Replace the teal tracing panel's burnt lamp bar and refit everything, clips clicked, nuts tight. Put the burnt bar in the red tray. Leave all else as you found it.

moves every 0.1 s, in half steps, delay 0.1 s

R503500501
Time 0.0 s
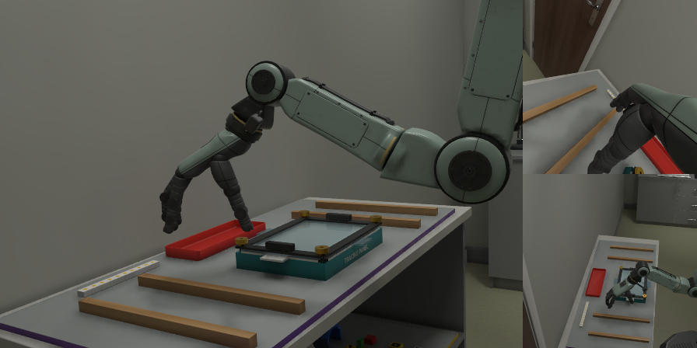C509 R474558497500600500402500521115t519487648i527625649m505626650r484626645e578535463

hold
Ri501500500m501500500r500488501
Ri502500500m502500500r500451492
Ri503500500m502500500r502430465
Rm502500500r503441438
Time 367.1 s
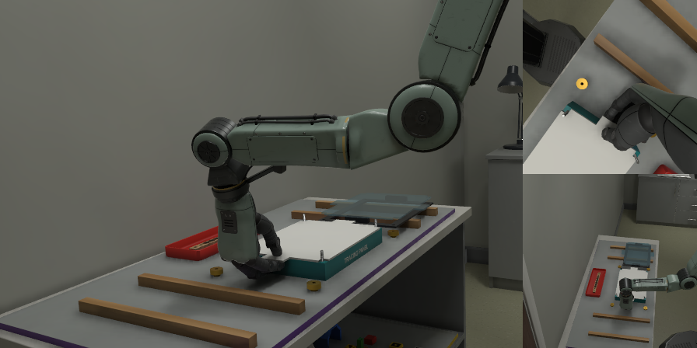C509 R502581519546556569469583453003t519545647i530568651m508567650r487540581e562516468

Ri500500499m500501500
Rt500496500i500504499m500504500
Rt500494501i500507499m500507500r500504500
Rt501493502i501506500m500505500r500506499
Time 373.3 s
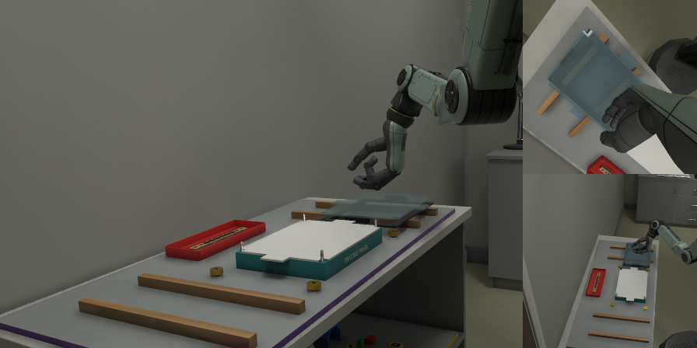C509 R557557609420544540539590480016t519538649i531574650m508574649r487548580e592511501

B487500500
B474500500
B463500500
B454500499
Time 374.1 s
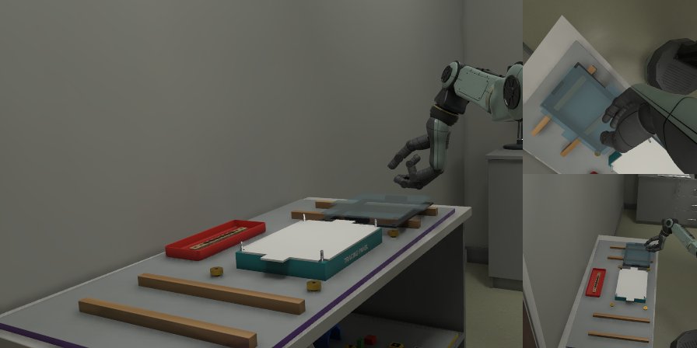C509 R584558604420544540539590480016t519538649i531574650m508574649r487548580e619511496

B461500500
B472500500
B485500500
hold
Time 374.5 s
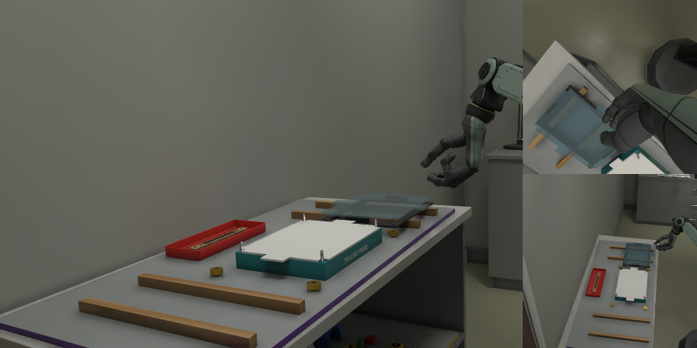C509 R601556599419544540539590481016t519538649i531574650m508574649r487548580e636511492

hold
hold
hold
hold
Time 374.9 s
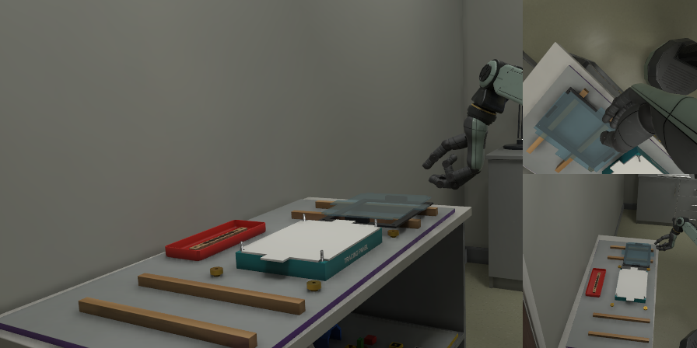C509 R601558601420544540540590480016t519538649i531574650m508574649r487548580e637511492

hold
hold
hold
hold
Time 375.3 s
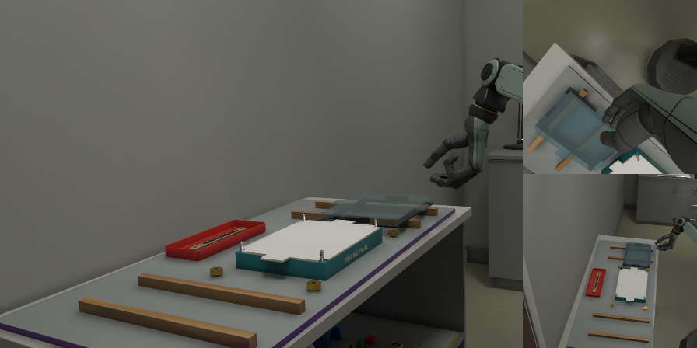C509 R602558600420544540539590480016t519538649i531574650m508574649r487548580e637511492

hold
R501504497
R499520498e500512515
R499536498e500530515
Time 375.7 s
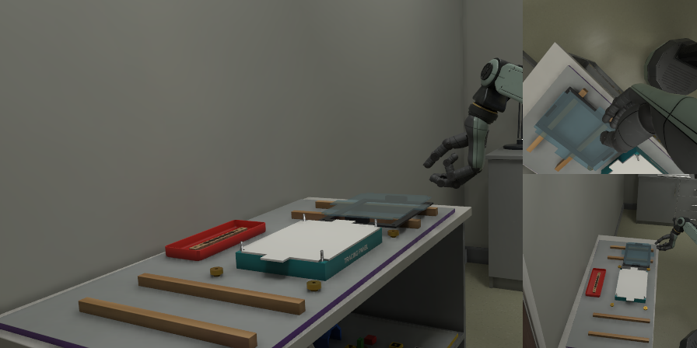C509 R602558600420544540539590480016t519538649i531574650m508574649r487548580e637511492

R499546496e500538513
R499546498e500534515
R499542498e500534515
R499528498e500530515
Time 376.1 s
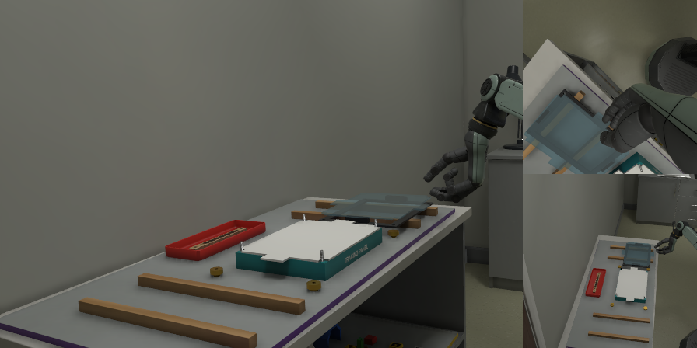C509 R601567600420544540539590480016t519538649i531574650m508574649r487548580e637520492

hold
hold
hold
hold
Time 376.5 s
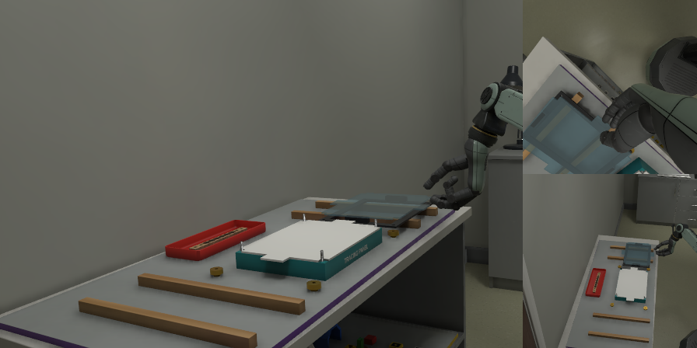C509 R601570600420544540539590480016t519538649i531574650m508574649r487548580e637524492

hold
R503520495
R506538492
R504546492
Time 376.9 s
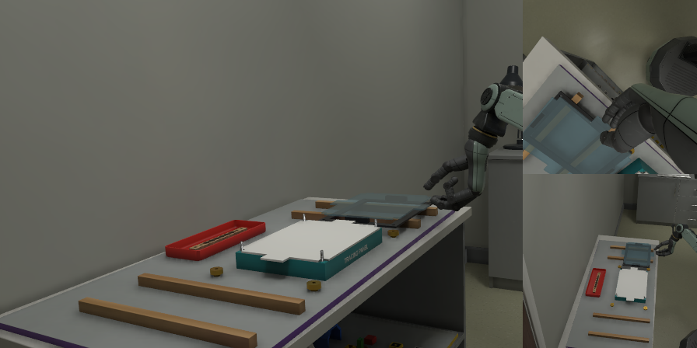C509 R602572600420544540540590480016t519538649i531574650m508574649r487548580e637524491

R501542496
R501526497
R501508497502502499500
hold
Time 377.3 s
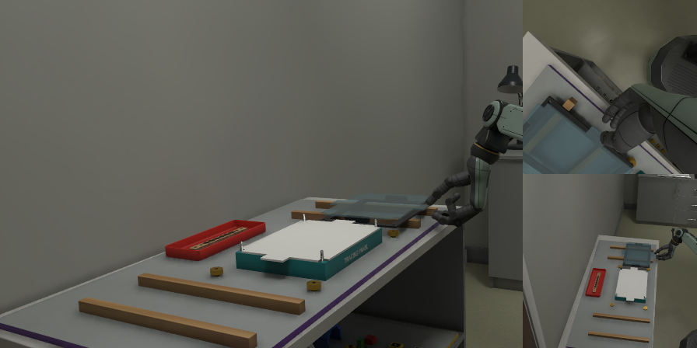C509 R602580599419544540539590480016t519538649i531574650m508574649r487548580e637525491

hold
hold
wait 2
R502500499
hold
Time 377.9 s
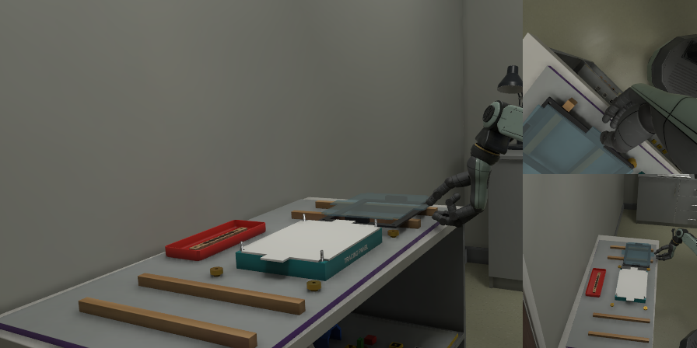C509 R602580599420544541539590480016t519538649i531574650m508574649r487548580e637525490

hold
hold
R489500504500498500500
R478500511500496500500
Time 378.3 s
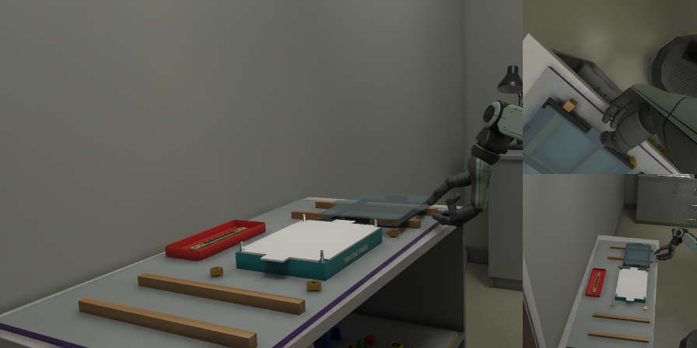C509 R602580599420544540539590480016t519538649i531574650m508574649r487548580e638525490

R477498514
R478500511
R480500509
R483500507
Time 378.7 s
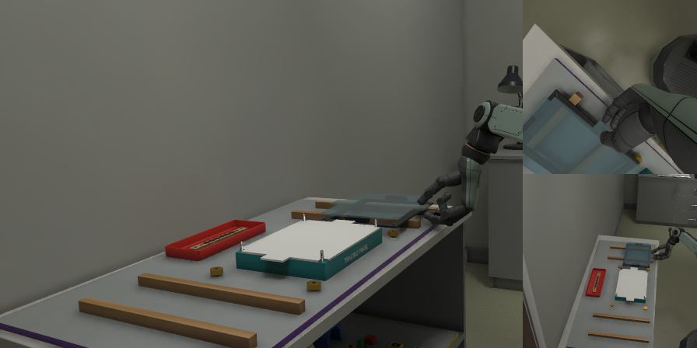C509 R597580603419544539540590481016t519538649i531574650m508574649r487548580e636523494

R490500503
hold
hold
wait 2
Rt500502500i500497500m500499500
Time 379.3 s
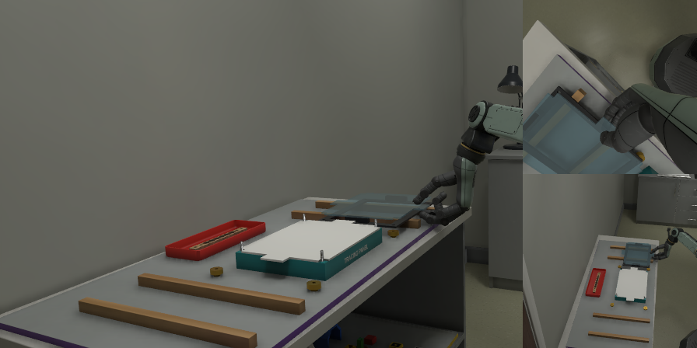C509 R596580604419544539540590481016t519538649i531574650m508574649r487548580e635522495

Rt500505500i500494500m500496500
Rt500505500i500494500
Rt500505500i500493499m500496500
Rt500505500i500494500m500496501
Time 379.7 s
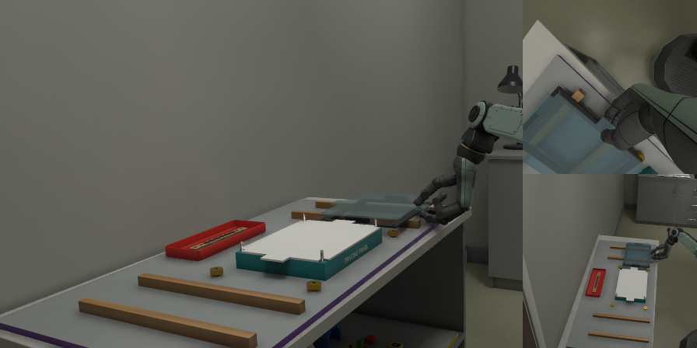C509 R596580604419544539540590481007t519543649i531568650m508570650r487548580e635522495

Rt500503500i500495500m501496500
Rt500499500i499500500m500495500
Rt500502499i499498499m500497500
Rt502522492i497487495m499492496r499500498
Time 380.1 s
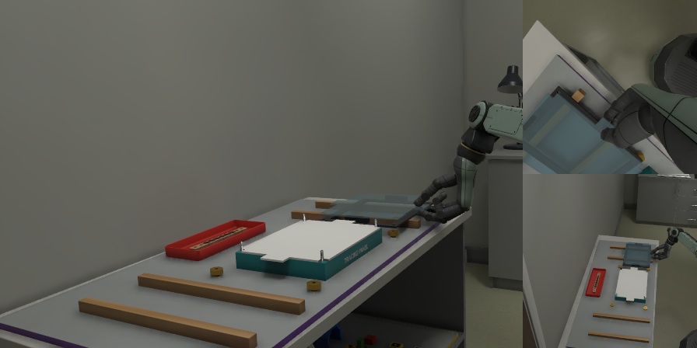C509 R596580604419544539540590481004t519543649i531566651m508566650r487548580e635522495

Rt505541481i495478491m499484490r500500496
Rt508552469i493472486m498477485
Rr500500496
Rt508550470i495471485m496477485r500500497
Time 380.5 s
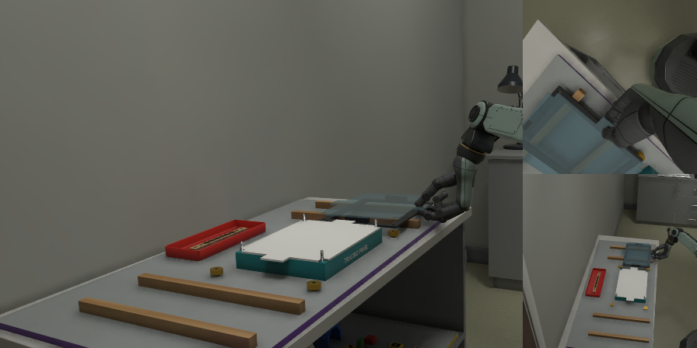C509 R596580604419543539539590481000t519547648i530564650m509565649r487548576e635522495

Rr500500497
Rr500501497
hold
Rr500501497
Rr500495504
Rr500496504
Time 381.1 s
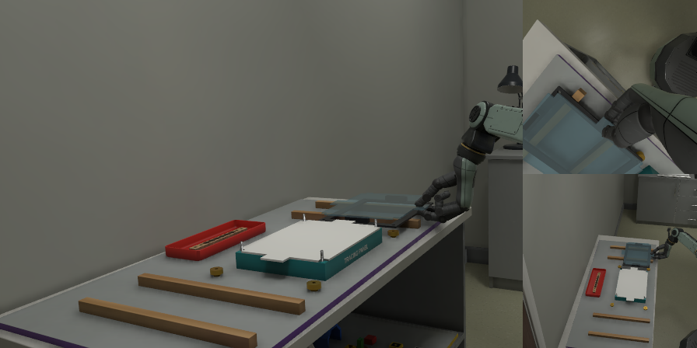C509 R596580604419543539539590481000t519548648i530564650m508565649r487549571e635522495

Rr500496505
Rr500496505
hold
Rr500496504
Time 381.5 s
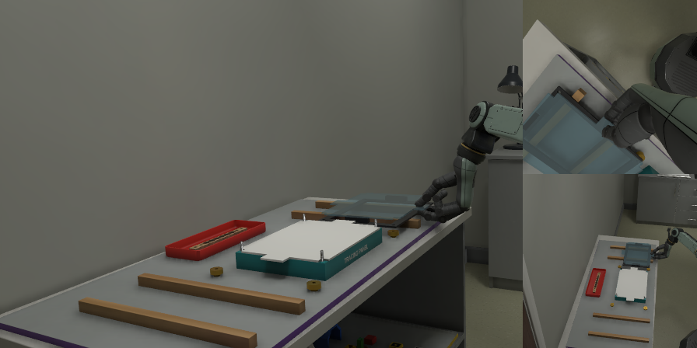C509 R596580604419543539539590481000t519548648i530564650m508565649r487543577e635522495

hold
hold
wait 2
R499488498
R499476498
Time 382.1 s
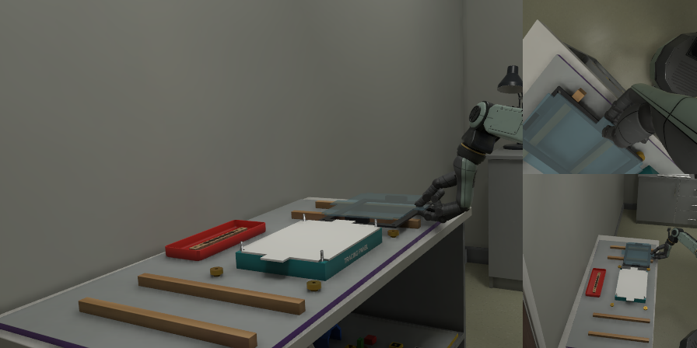C509 R596580604419543539539590481000t519548648i530564650m508565649r487540581e635522495

R497470499500500500500
R497472499501500504500
R499482498506498511500
R501494497507498515500
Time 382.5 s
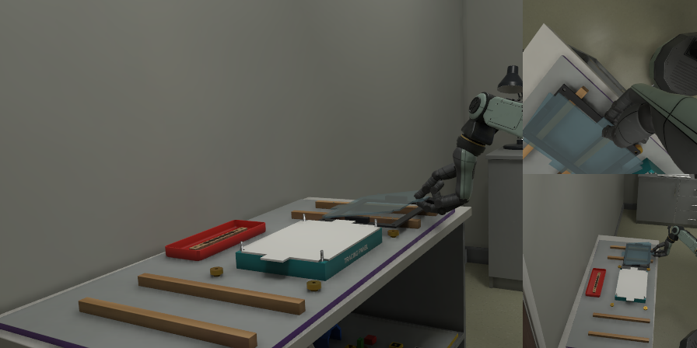C509 R595574604419542540538591481000t519548648i530564650m508564649r487540581e635522495

R501498497507500517500
R501498497510500518500
R501500497510500518500
R503500497510500518500
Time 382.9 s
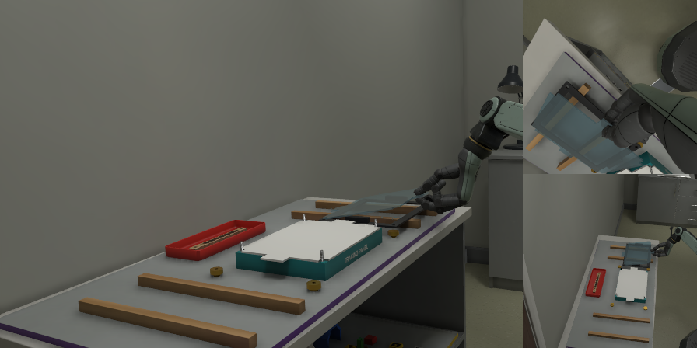C509 R595573604414530541527595486000t519547648i530563650m508563648r487539581e637524492

R501500496510500518500
R501498496510500518500
R499498498510500518500
R499498498510500518500
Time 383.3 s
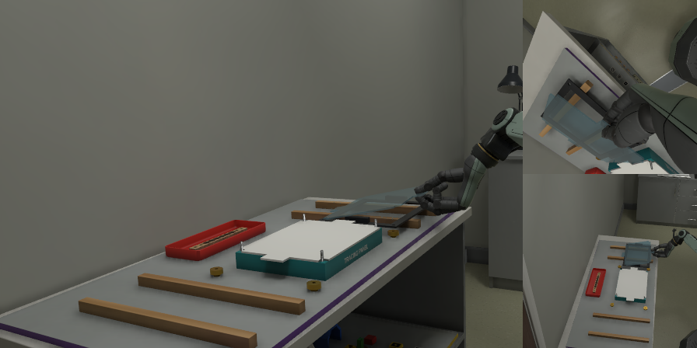C509 R595573604411515543514599493000t519547648i530563650m508563648r487539581e639525490

R501494496509500516500
R505484494507500515500
R508468491506500511500
R512454490
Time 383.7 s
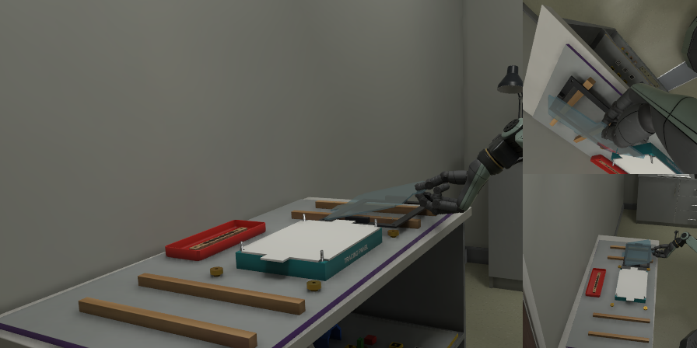C509 R596571604410503544502600498000t519546649i530562650m508563647r487539581e641526488

R512454490
R510460491
R505478494
hold
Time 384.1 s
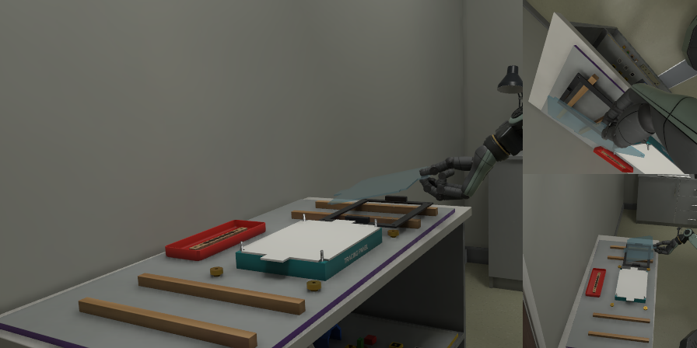C509 R598561602410501544501600499000t519546649i530561650m508563647r487539581e642527486

hold
hold
hold
hold
R499496496501500504500
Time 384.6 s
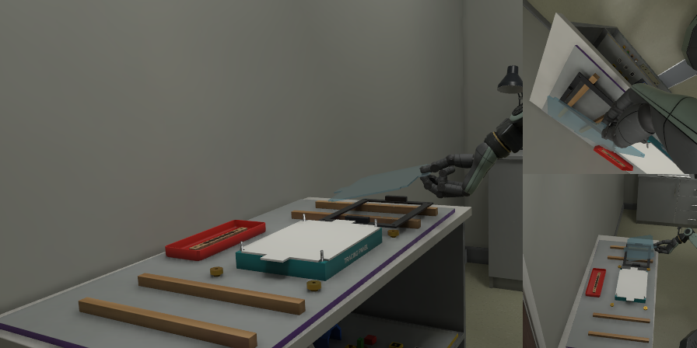C509 R598561602410501544501600499000t519546649i530561650m508563647r487539581e642527486

hold
R501498496
hold
hold
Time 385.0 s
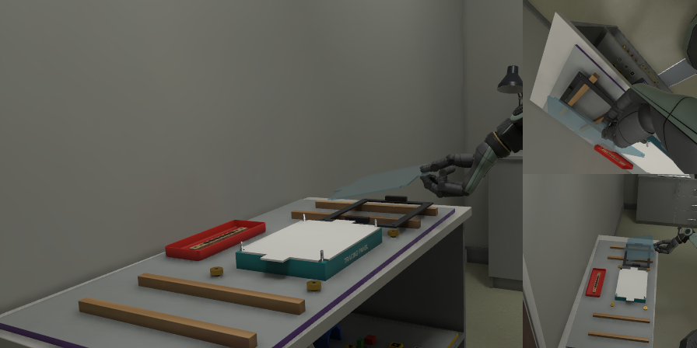C509 R598560602410500544500600499000t519546649i530561650m508563647r487539581e642527485

hold
R498500494499504504500
R493498483495510506500
R474498458495508504500
R455500430497504503500
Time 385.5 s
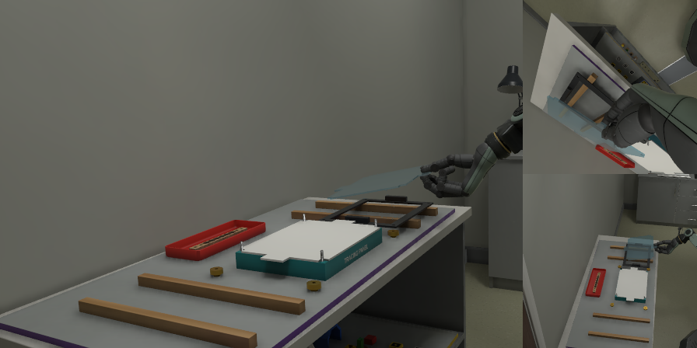C509 R598560601412500547498600497000t519546649i530561650m508563647r487539581e641528483

R445500419
R443500419
R443500419503500503500
R445500419
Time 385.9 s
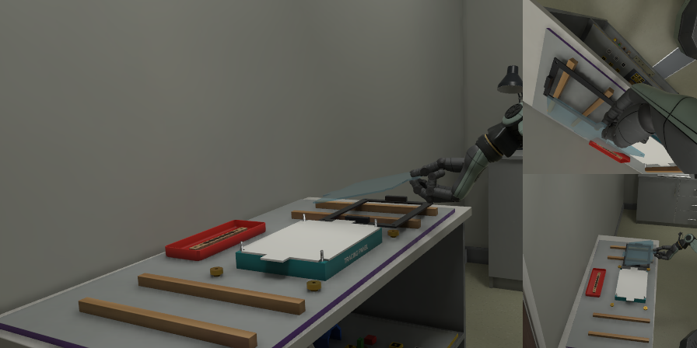C509 R587560585413501549498600495000t519546649i530561650m508563647r487539581e638533467

R447500418
R445500419
R445500419
R445500419501500504500
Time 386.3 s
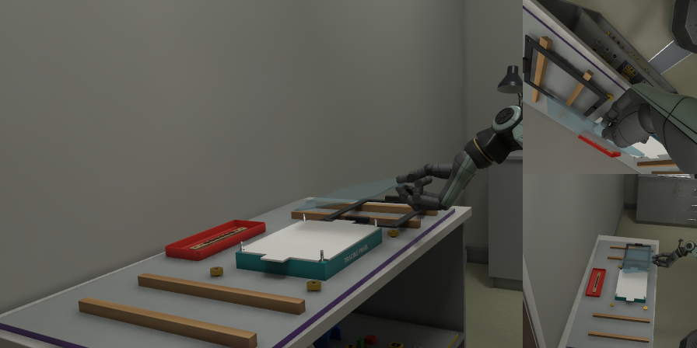C509 R575560568413500549498600496000t519546649i530561650m508563647r487539581e638535451

R445500419
R445500419
R445500419
R447502418501500502500
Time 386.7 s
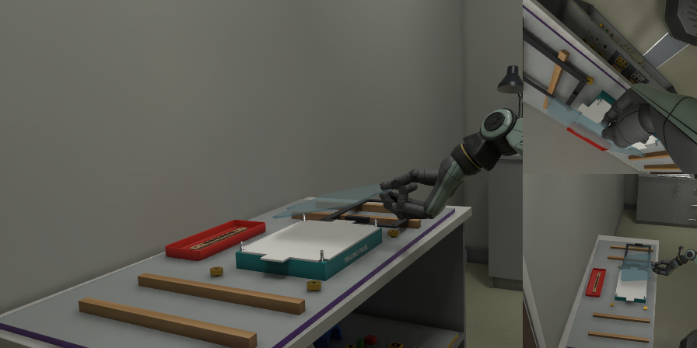C509 R562560551413500550497600496000t519546649i530561650m508563647r487539581e642535438

R449506424
R454514435
R471524461
R488532483
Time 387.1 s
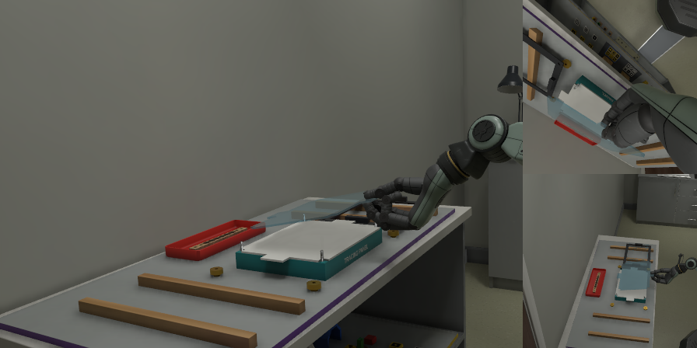C509 R551562535414500551497600496000t519546649i530561650m508563647r487539581e649534432

R497534497
R499530498
R499516498
hold
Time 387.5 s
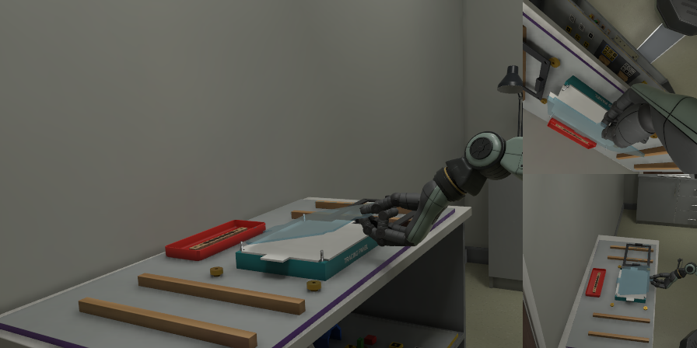C509 R550569533413500550497600496000t519546649i530561650m508563647r487539581e650534432

R499500498
hold
hold
hold
R497500497503500501500
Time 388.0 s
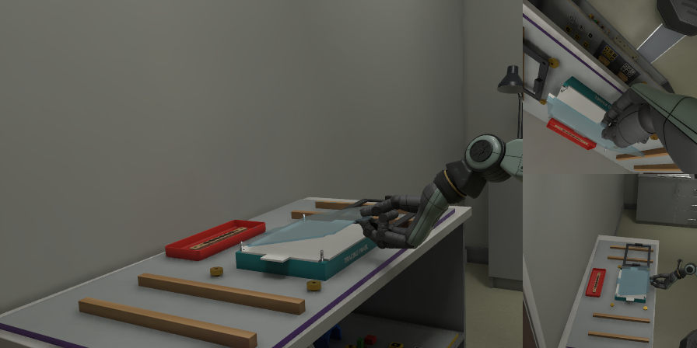C509 R550569533413500550497600495000t519546649i530561650m508563647r487539581e650534432

hold
hold
R499500498
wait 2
R497504499501500502500
R494508502499500503500
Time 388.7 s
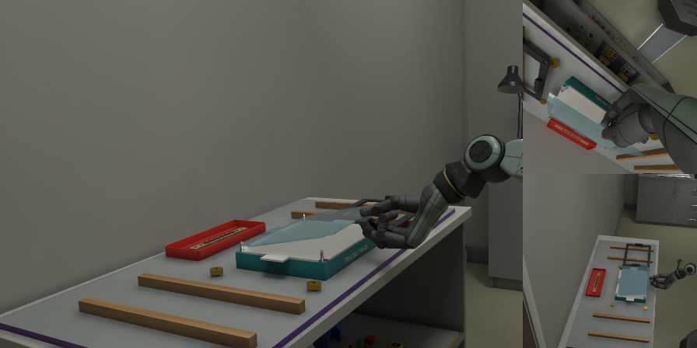C509 R550569533413500550497600496000t519546649i530561650m508563647r487539581e650534432

R491508505
R491506505
R489504504
R487502504499500498500
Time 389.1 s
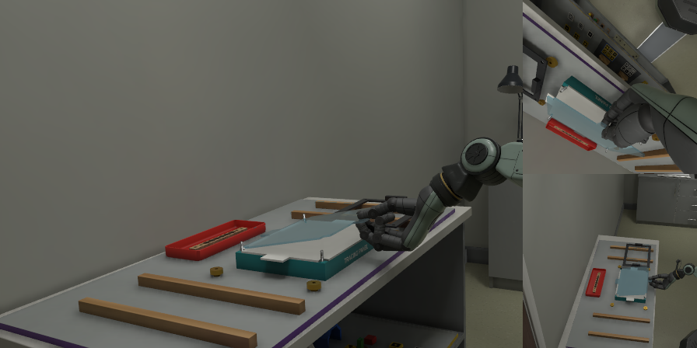C509 R548571535413500550497600495000t519546649i530561650m508563647r487539581e648534434

R492500500496500493500
R497500499492500488500
R501500497491500484500
R499498498491500484500
